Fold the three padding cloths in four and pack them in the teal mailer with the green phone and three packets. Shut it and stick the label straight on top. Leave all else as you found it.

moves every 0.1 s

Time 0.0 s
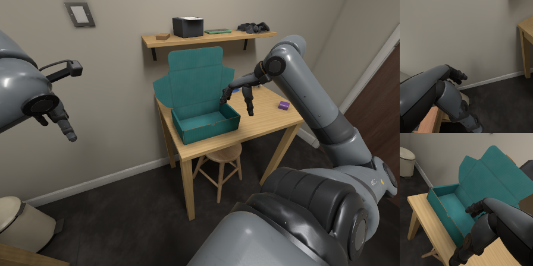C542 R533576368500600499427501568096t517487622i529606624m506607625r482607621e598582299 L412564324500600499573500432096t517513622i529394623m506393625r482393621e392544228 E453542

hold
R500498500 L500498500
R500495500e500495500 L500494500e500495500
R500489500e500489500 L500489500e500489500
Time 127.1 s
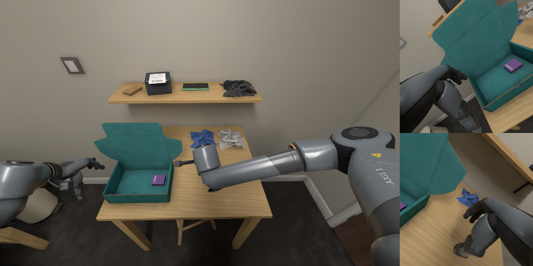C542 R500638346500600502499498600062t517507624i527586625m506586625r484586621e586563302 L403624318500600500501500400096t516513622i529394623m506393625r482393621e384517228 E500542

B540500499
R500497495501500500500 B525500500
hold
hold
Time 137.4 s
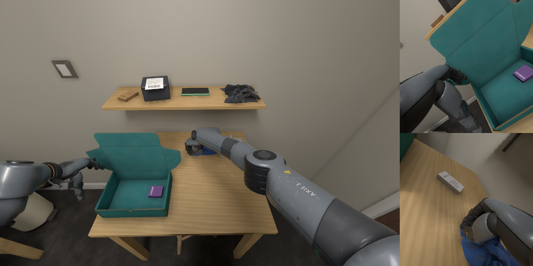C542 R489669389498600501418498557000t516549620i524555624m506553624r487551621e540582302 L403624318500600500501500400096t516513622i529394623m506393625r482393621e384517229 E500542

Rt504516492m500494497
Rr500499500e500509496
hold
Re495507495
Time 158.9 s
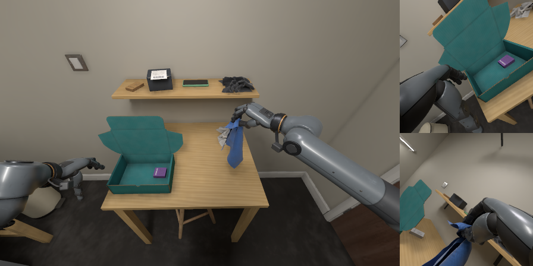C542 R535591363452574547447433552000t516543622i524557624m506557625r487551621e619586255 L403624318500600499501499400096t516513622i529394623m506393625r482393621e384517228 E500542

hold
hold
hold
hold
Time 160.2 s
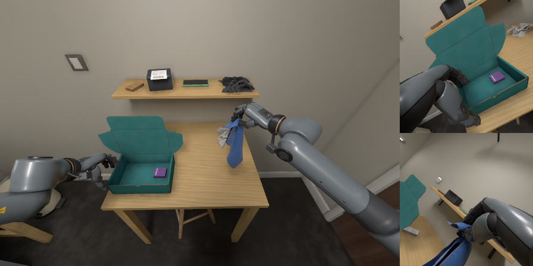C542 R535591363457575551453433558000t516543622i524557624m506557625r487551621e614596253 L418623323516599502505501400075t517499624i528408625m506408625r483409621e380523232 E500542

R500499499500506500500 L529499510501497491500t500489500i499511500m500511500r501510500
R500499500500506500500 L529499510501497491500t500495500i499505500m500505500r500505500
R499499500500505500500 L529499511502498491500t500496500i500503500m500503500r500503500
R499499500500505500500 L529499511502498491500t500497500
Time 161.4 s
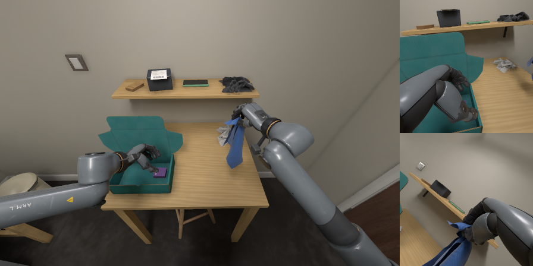C542 R535590363473574561470433568000t516543622i524556624m506557625r487551621e598613252 L459621337554583512517503401052t517487624i527419625m506419624r484419621e373555248 E500542

R499499500500506500500 L529499510501497491500
R500499500500506500500 L528499510501497491500
R500499500500506500500 L529500510502498491500
R500499499500506500500 L529500510502498491500e510531514
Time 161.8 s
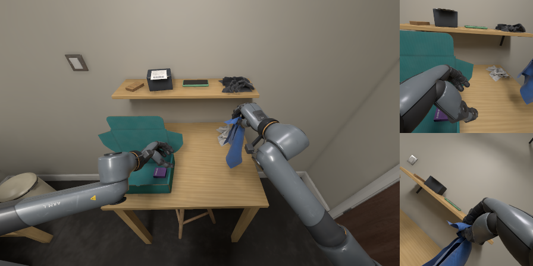C542 R535589363478574563476433570000t516543622i524556624m506557625r487551621e593616252 L472621342565575515521502402052t517487624i527419625m506419624r484419621e376569254 E500542

R499499500500505500500 L529500509501498491500
R499499500500505500500 L529500509501498491500
R500499500500506500500 L529499510502497491500
R499499500500506500500 L529499510502497491500
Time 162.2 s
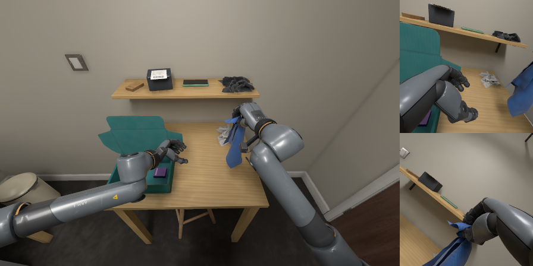C542 R535588363484574565482433572000t515543622i524556624m506557625r487551621e588619252 L485620347574565519524501403052t517487624i527419625m506419624r484419621e382583259 E500542

R499499500500506500500 L529500510501498491500
R499499500501505500500 L527500509501498492500e520525509
L516500505501498495500e512514505
R500500500500501500500 L505500501e504505501
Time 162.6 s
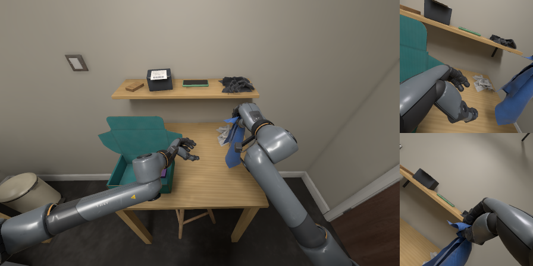C542 R535589363487574566487433573000t515543622i524556624m506557625r487551621e584621252 L494620350579558522527500404052t517487624i527419625m506419624r484419621e390593263 E500542

hold
hold
hold
hold
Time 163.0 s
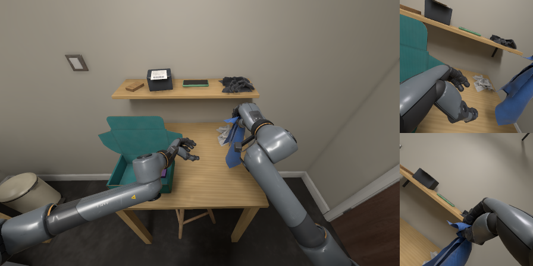C542 R535588363488574566487433573000t515543622i524556624m506557625r487551621e584621253 L494620350579557522527500404052t517487624i527419625m506419624r484419621e390594263 E500542

hold
hold
L500500500
hold
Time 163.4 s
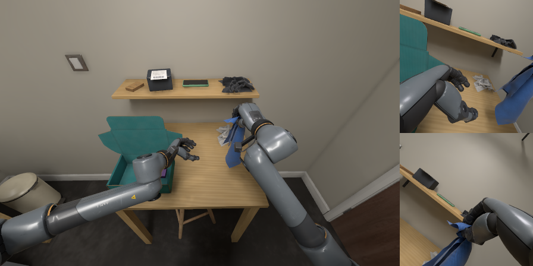C542 R535588363488574566487433573000t515543622i524556624m506557625r487551621e584621253 L494620350579557522527500404052t517487624i527419625m506419624r484419621e390594263 E500542

hold
hold
hold
hold
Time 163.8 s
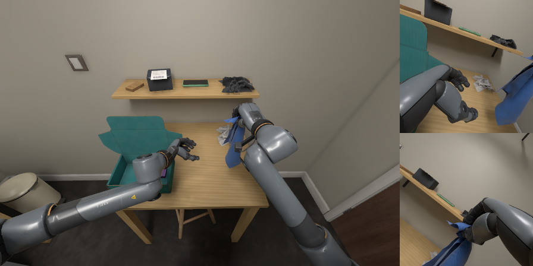C542 R535588363488574566487433573000t515543622i524556624m506557625r487551621e584621253 L494620350579557522527500404052t517487624i527419625m506419624r484419621e390594263 E500542

hold
hold
hold
hold
hold
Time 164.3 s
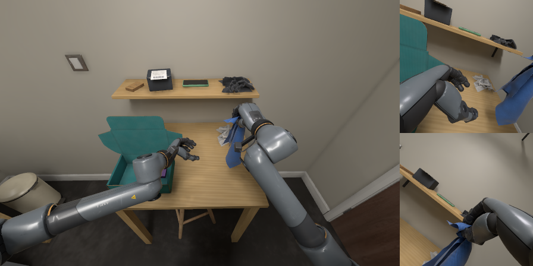C542 R535588363488574566487433573000t515543622i524556624m506557625r487551621e584621253 L494620350579557522527500404052t517487624i527419625m506419624r484419621e390594263 E500542

hold
hold
L510500504502497494500t500495500i500505500m500505500r500505500
L521501508505493489500
L525502509506492487500t500495500i500505500m500505500r500505500
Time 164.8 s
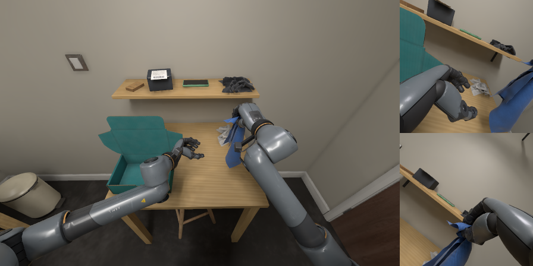C542 R535588363488574566487433573000t515543622i524556624m506557625r487551621e584621253 L500620352583548530533501406044t517484624i526423625m506423624r485423621e396602261 E500542

L525502509506492487500t500496500i500505500m500505500r500505500
L524502509506491486500t500496500m500504500e545539483
L524502508505491486500t500498500i500501500m500501500e550535481
L525502508505491486500t501491498i500505499m500502499e556532478
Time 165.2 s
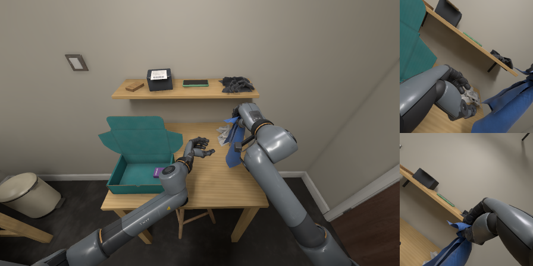C542 R535588363488574566487433573000t515543622i524556624m506557625r487551621e584621253 L511620357586527544545500411037t517480624i526427625m506427624r485427621e415619254 E500542

L524502508505492488500t500498499i500501500m500501500e562528475
L519503507504495493500t500494499i500504500m500502500e546516484
L514502506t499503501i500498501m500500501e524505497
L510501506i500499500
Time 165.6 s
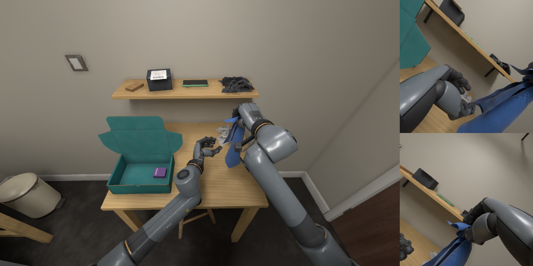C542 R535588363487574566487433573000t515543622i524556624m506557625r487551621e583621253 L518620361585518550551500414031t517476623i526429625m506428625r485427621e434626249 E500542

R499500500 L509502506
L510502506
L511502505
L510501505
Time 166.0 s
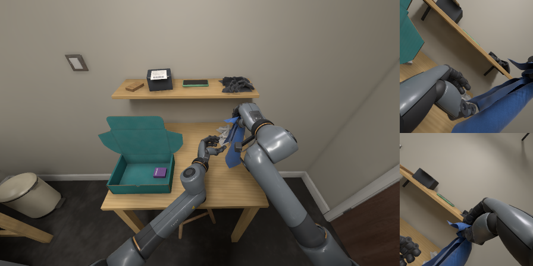C542 R535588363488574566487433573000t515543622i524556624m506557625r487551621e583621253 L523621363585518550551500414034t516478624i526428624m506428625r485427621e439626251 E500542

L510502506
L509502506
L509502505
L506501503
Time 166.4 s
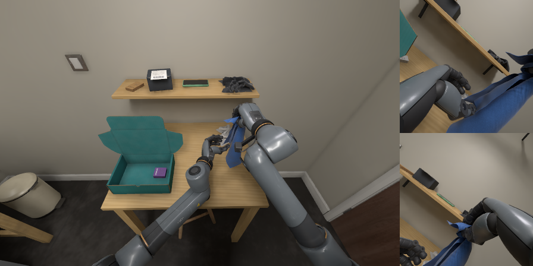C542 R535588363488574566487433573000t515543622i524556624m506557625r487551621e584621253 L527622366585517550551500414034t516478624i526428624m506428625r485427621e443626253 E500542

hold
hold
hold
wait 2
L500500501t500496500i500503500m500504500r500503500
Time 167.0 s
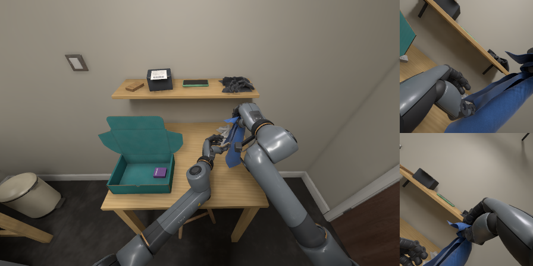C542 R535588363488574566487433573000t515543622i524556624m506557625r487551621e584621253 L527622366585517550551500414034t516478624i526428624m506428625r485427621e444626253 E500542

L501500503t500494500i500504500m500506500r500505500
L501500503i500504500r500505500
L501501502t500495500i500504500m500506500r500505500
L501501502t500496500i500504500r500505500
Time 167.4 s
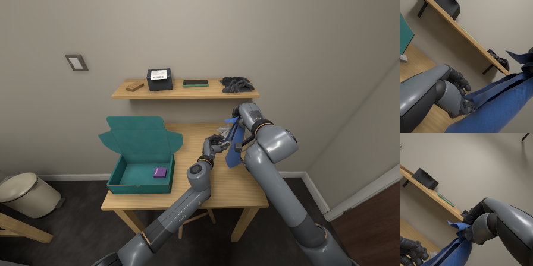C542 R535588363488574566487433573000t515543622i524556624m506557625r487551621e584621253 L527622367585517550551500414023t517472624i525433624m506434625r486433621e445626254 E500542

L501500502i500504500
Lt501495499m500502499r501506500
Lt501486496i499507498m500505498r501506500
L500500500t500498500i500502500m500503500r500502500
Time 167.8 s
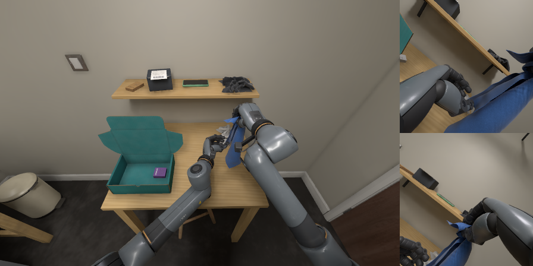C542 R535588363487574566487433573000t515543622i524556624m506557625r487551621e584621253 L528622367585518550551500414011t517465623i525438624m506438624r486439621e445626254 E500542

Lt500499501i500503501m500504501r500505500
Lt499502502i500501501m500503501r500505500
Lt500498501i500504500m500505500
Lt500496500i499506500m500506500r501506500
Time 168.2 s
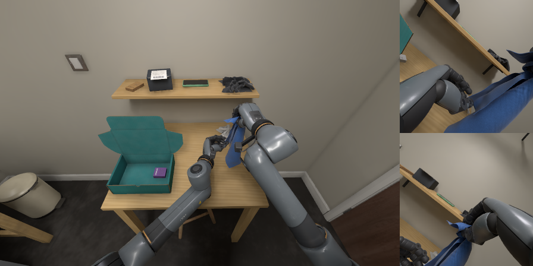C542 R535588363487574566487433573000t515543622i524556624m506557625r487551621e584621253 L528622367585518550551500414006t517464624i525441625m506443625r487445621e445626254 E500542

Lt500495500m500505500r500505500
Lt500495500i499505500m500506500r500506500
Lt500495500i499506500m500506500r500505500
Lt500494499i499506499
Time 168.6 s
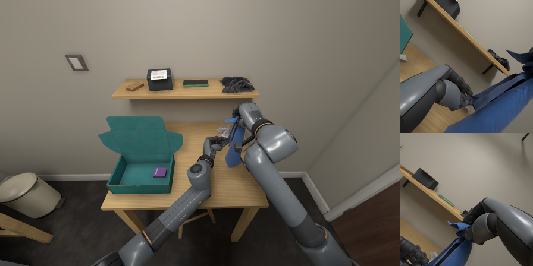C542 R535588363487574566487433573000t515543622i524556624m506557625r487551621e584621253 L528622367585517550551500414000t517461624i524445625m506448625r487450621e445626254 E500542

Lt500494499m500502499
Lt502484495i499509497m500506497
Lt503474490i499515494m500509495
Lt505467485i498519492m500511494
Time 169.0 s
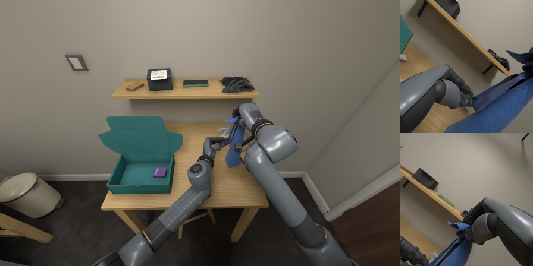C542 R535588363487574566487433573000t515543622i524556624m506557625r487551621e584621253 L528622367585517550551500414000t516459624i524448625m506450626r487453621e445626254 E500542

Lm500511494
hold
Lt506471486
Li499517492
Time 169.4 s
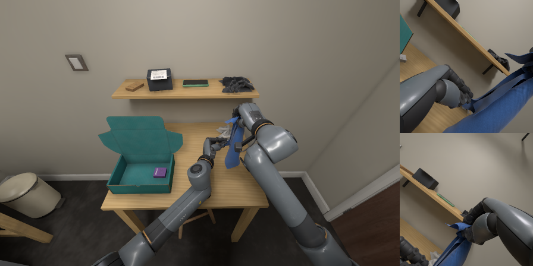C542 R535588363487574566487433573000t515543622i524556624m506557625r487551621e584621253 L528622367585517550551500414000t514456623i524450625m506449626r487453621e445626254 E500542

hold
hold
R501501500499498500500 L496496500500503504500e484496511
R503503500499497499500 L493492501500506509500
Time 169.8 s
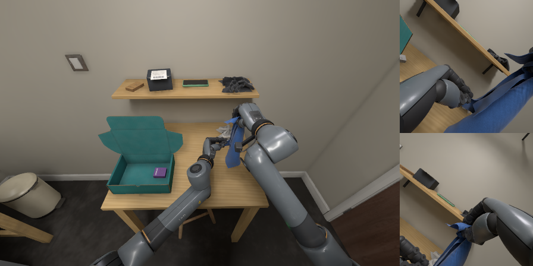C542 R535589363487574565486433573000t515543622i524556624m506557625r487551621e584620253 L527622367585519549549502413000t514456623i524450625m506449626r487453621e442625256 E500542

R504503500499496499500 L491491501500507511500
R504503501499496500500 L491491500501507511500
R504503500499496500500 L492491500501507510500
R504503500499496499500 L492490500501507510500
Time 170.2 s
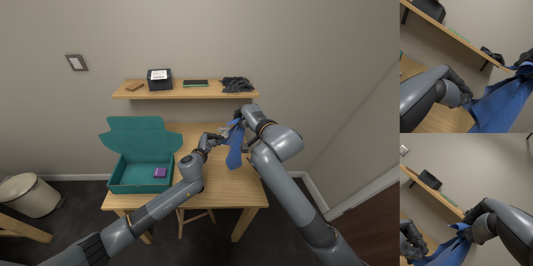C542 R537590364483575564481434573000t515543622i524556624m506557625r487551621e589619252 L524619367586533540539509408000t514456623i524450625m506449626r487453621e429619265 E500542

R504503500498496499500 L492490500501507511500
R503503500498496500500 L492491500500507511500
R503502500499496500500 L492491501500507511500
R503503500499496500500 L492491501501507511500
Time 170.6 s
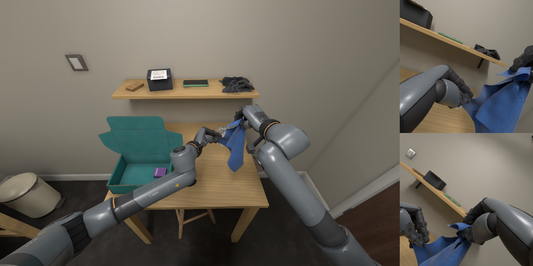C542 R538592363480577561476436573000t515543622i524556624m506557625r487551621e593616251 L520615367583546531527515405000t514455623i524450625m506449626r487453621e417610274 E500542

R504503500499497500500 L492491500501507511500
R504503500499497499500 L493491500501507510500e479468519
R504503500499496499500 L493491500500507510500e481466519
R503503500498496500500 L493490500501507511500
